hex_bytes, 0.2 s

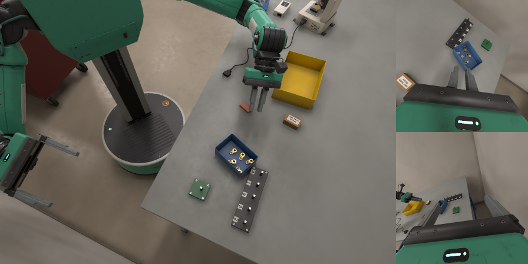R -329 523 168, 90 30 -32, -38 20 -90, 110. L 165 676 446, -15 76 -63, -99 -16 4, 17. Camera 856, -3 88 47, 100 3 0

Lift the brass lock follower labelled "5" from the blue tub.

7FE8097FF7FF8008000008B5893A5B88D6B27B3D8F
